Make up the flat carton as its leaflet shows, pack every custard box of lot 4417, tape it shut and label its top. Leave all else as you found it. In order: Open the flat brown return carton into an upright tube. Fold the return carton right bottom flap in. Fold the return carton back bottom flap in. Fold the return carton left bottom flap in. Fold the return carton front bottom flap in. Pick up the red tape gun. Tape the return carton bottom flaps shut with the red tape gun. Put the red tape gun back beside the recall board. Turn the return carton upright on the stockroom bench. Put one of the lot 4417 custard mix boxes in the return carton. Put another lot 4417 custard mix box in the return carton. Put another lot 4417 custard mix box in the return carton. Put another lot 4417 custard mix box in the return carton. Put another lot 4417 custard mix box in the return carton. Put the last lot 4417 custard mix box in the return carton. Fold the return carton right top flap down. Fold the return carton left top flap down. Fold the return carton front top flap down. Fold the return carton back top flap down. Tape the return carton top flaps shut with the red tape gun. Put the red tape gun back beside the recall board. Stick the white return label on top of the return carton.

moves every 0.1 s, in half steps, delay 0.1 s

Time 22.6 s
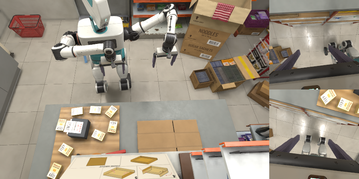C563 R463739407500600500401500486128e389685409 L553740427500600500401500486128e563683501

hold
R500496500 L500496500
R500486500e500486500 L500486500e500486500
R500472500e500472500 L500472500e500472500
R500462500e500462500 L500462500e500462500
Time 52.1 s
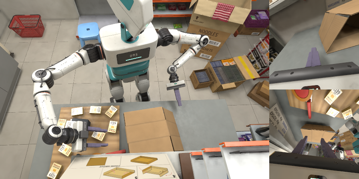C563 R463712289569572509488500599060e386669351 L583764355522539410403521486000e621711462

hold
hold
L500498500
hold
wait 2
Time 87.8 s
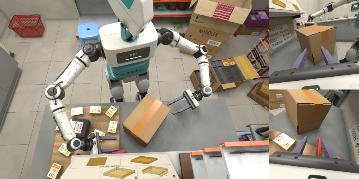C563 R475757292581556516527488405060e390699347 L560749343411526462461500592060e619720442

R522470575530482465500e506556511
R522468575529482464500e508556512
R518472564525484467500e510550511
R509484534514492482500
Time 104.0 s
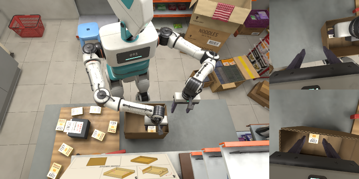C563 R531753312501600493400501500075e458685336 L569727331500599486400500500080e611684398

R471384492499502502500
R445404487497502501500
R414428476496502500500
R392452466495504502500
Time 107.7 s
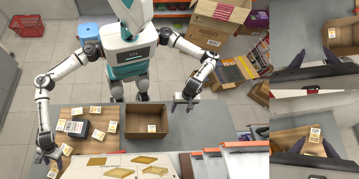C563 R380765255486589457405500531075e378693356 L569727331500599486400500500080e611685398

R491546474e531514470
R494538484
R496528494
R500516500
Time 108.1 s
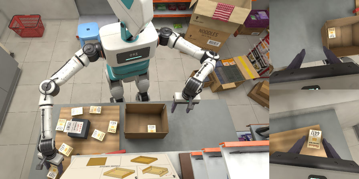C563 R378775251486589457405500532075e383696352 L569727331500599486400500500080e611685398

hold
hold
hold
hold
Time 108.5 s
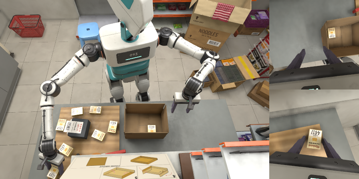C563 R378776251486589457405500532075e383696352 L569727331500599486400500500080e611685398

hold
R498500499
R497500501
hold
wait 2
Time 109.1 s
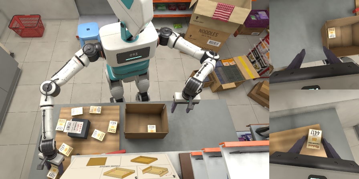C563 R378776251486589457405500532075e382696352 L569727331500599486400500500080e611685398

R498500499500500500497
hold
hold
hold
R502500501500500500497
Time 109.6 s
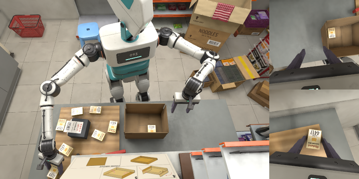C563 R378776251486589457405500532072e382696352 L569727331500599486400500500080e611685398

hold
R500500500500502500497
hold
R500500500500500500497
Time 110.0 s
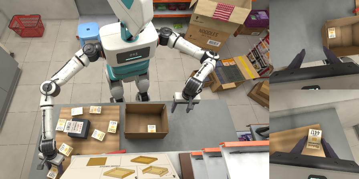C563 R378776251485589457406500533066e383696352 L569727331500599486400500500080e611685398

hold
R500500500500500500497
hold
R500500500500500500497
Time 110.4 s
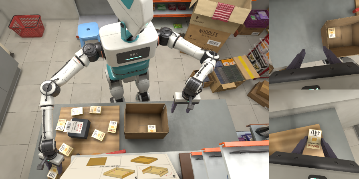C563 R378776251485589457406500533060e382696352 L569727331500599486400500500080e611685398

hold
R500500500500500500497
hold
R500500500500500500497
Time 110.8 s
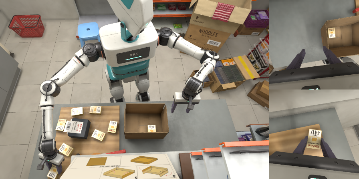C563 R378776251485589457406500533055e382696352 L569727331500599486400500500080e611685398

hold
R509476508
R526436526501498498500
R550414541502496494500
R580422548503492488500
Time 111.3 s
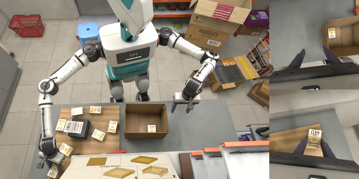C563 R384765256488590457405502532054e377691357 L569727331500599486400500500080e611685398

R601436548504492486500
R608442547505492489500
R610444548504492491500e497482501
R610446548506492492500e505482493
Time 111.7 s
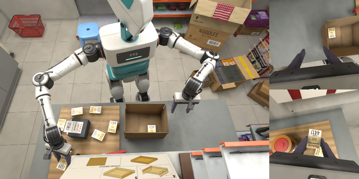C563 R404753265496591458404508526054e374688361 L569727331500599487400500500080e611685398

R609450550506490492500e507486488
R611454550505490493500e515486485
R612454553504492495500e520486478
R612456553503492497500e527484473
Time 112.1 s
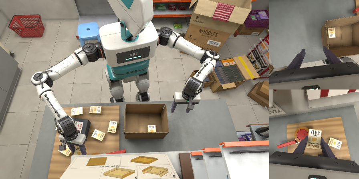C563 R431740277504592461403513520054e377684357 L569727331500599487400500500080e611685398

R610460552503492497500
R610464552503492499500
R612466553502492501500
R612468553502492501500
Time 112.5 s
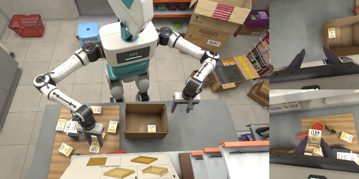C563 R453733287506593463402513515054e386681349 L569727331500599487400500500080e611685398

R612474553502492501500e571474457
R613478551499494502500
R614482549498494504500
R615486547498492506500
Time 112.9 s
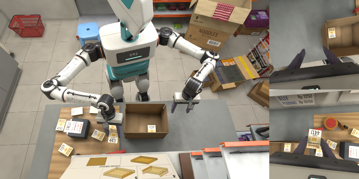C563 R478727298506593463401511510054e404676339 L569727331500599486400500500080e611685398

R616492544498492506500e609478471
R617498542495494507500e618480479
R619504538493494506500e625486489
R619510532493494506500e623494499
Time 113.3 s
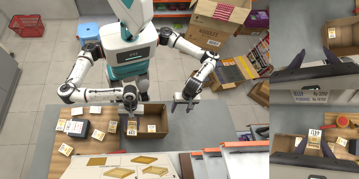C563 R504726307503592461400506505054e430672334 L569727331500599486400500500080e611685398

R612520524491494507500e619502508
R599536517491494507500e605508515
R574558510494494504500
R541580505
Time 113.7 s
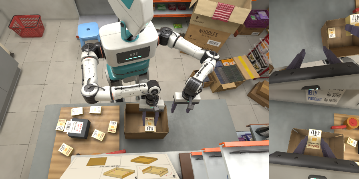C563 R528734312499589455400499501054e454674336 L569727331500599486400500500080e611685398

R515598500
R503606499
R500604500e505548498
R500598500
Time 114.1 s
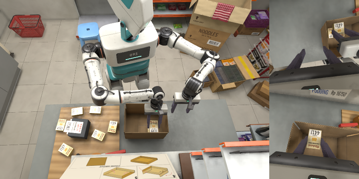C563 R531754312500589455400500500054e457686336 L569727331500599486400500500080e611685398

R500578500
R500554500
R498528499
R499512502
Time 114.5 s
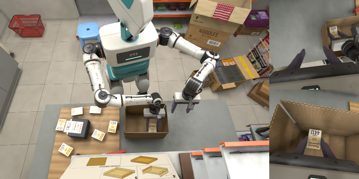C563 R531769312500589455400500500054e458693336 L569727331500599486400500500080e611685398

hold
R500498500
hold
R500498500500500500521
R500500500
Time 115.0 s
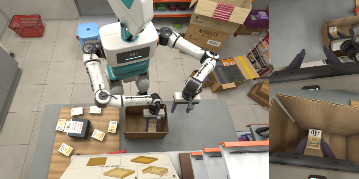C563 R531770312500589455400500500054e457693336 L569727331500599486400500500080e611685398

hold
hold
hold
hold
hold
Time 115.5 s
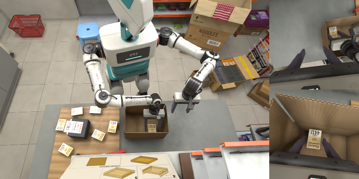C563 R531770312500589455400500500075e457693336 L569727331500599486400500500080e611685398

hold
R500480500
R500446500
R499414497e493450495
R498394499e494438498
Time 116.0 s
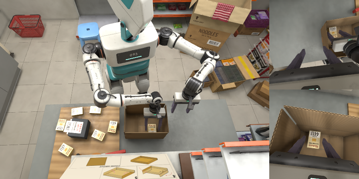C563 R531759312500589455400500500075e456687336 L569727331500599486400500500080e611685398

R495386502e494440499
R486390503e485442500
R462410501
R434436502504500502500
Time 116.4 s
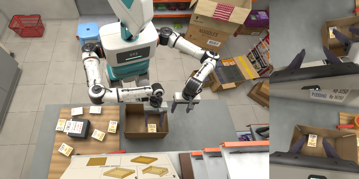C563 R527736313500589455400500500075e451675335 L569727331500599486400500500080e611685398

R408460506506498501500
R390478507508496501500
R380490509507498503500
R377494512508498501500e380496509
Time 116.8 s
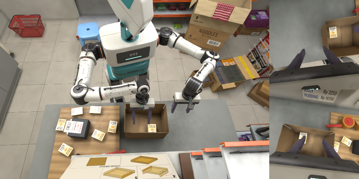C563 R504729315501591459400500497075e429673333 L569727331500599486400500500080e611685398

R376498514510498502500
R377502517510496502500
R379508517510496502500
R378510519510498502500
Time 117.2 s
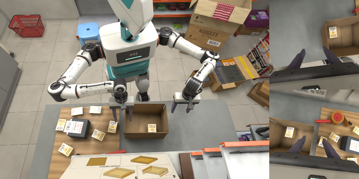C563 R474730319502594466400500494075e401675340 L569727331500599486400500500080e611685398

R378512521512498503500
R379518524512496503500
R380522526510496502500
R381526527510496502500
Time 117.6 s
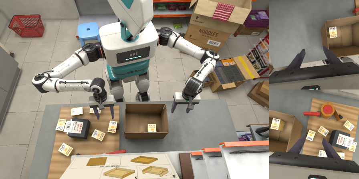C563 R450733324503596472400500491075e376680358 L569727331500599486400500500080e611685398

R384532531512496503500
R387538534512496503500
R391544536512496503500
R396550540512496503500
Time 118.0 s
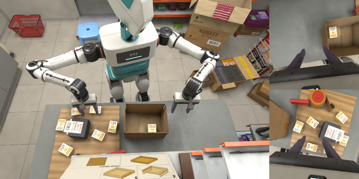C563 R425741331503598480401500488075e360685384 L569727331500599486400500500080e611685398

R398558543512496503500e469514611 Le501500498
R404564546512496503500e483510604
R412570547512496503500e491504592
R419578550512494503500e496498579 Le501502498
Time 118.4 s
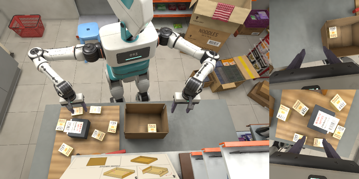C563 R405755342502599489401500485075e356687408 L569727331500599486400500500080e611685398

R441562540507496503500
R472528519504498502500
R494506504
hold
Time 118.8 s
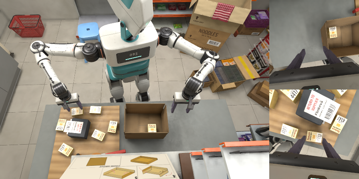C563 R397763347502600493402500482075e356686415 L569727331500599486400500500080e611685398

hold
R500500500500500500525
hold
hold
hold
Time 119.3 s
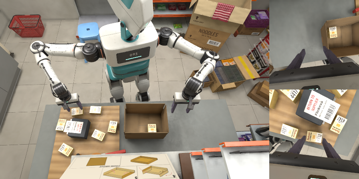C563 R397763347502600493402500482083e356686415 L569727331500599486400500500080e611685398

hold
hold
R501518498
R499550497
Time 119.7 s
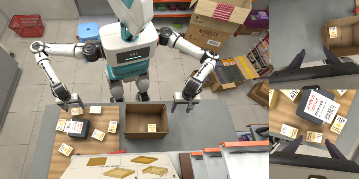C563 R397764347502600493402500482100e356686414 L569727331500599486400500500080e611685398

R496564498
R498556499
R500538500
hold
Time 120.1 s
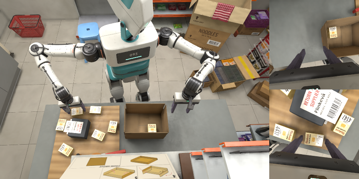C563 R396776347502600494402500482100e356685410 L569727331500599486400500500080e611685398

R500502500
hold
hold
R500500500500502500497
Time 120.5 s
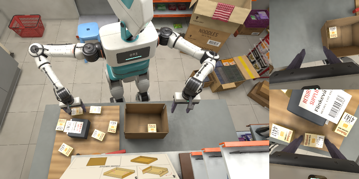C563 R396777347501600493402500482100e356685410 L569727331500599486400500500080e611685398

hold
hold
R500500500500498500497
hold
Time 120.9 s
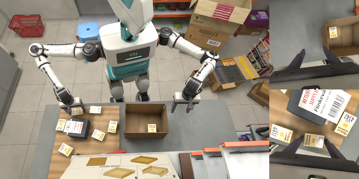C563 R396777347501600493402500482095e356685410 L569727331500599486400500500080e611685398

R500500500500500500497
hold
R500500500500500500497
hold
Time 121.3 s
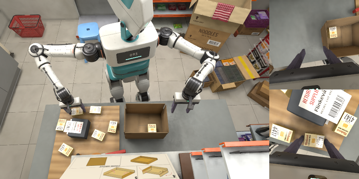C563 R396777347501600493402500482089e356685410 L569727331500599486400500500080e611685398

R500500500500500500497
hold
R500500500500500500497
hold
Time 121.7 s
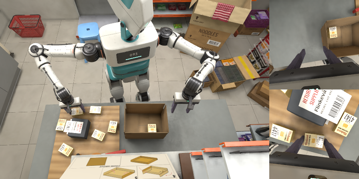C563 R396777347501600493402500482083e356685410 L569727331500599486400500500080e611685398

R500500500500500500497
hold
R500500500500500500497
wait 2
R509474500
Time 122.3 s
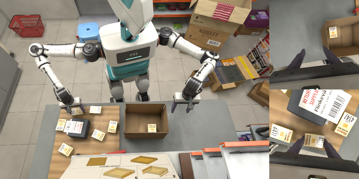C563 R396777347501600493402500482079e356685410 L569727331500599486400500500080e611685398

R523428497e500510509
R545400496e498510490
R572402494500502500500e501506452
R591414491e505504417
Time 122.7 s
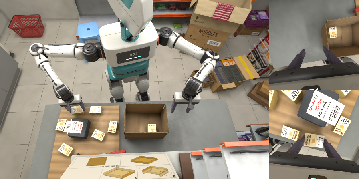C563 R404761346501600493401500483079e356687407 L569727331500599486400500500080e611685398

R598420490
R602424490500502500500
R604428491
R609432490
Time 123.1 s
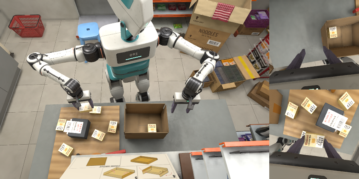C563 R425743343501600493401500484079e361685382 L569727331500599486400500500080e611685398

R611438489501502498500e572464374
R614444488501504498500e585454384
R616448489500504500500e599456392
R618456488500504500500e609460405
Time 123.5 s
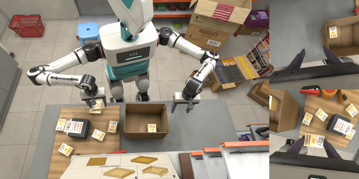C563 R450730341500600493401499486079e380676355 L569727331500599486400500500080e611685398

R623464488501504498500e615462421
R622472490501504498500e617466437
R625480489499506497500e620474450
R627490488499506497500e621478461
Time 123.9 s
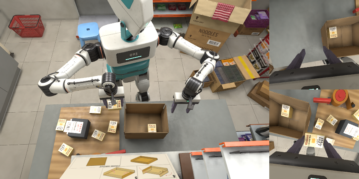C563 R477722338500600494400499490079e406668339 L569727331500599486400500500080e611685398

R627500488499506497500e620482474
R626510485499506497500
R626518485499506497500
R624530486499506497500
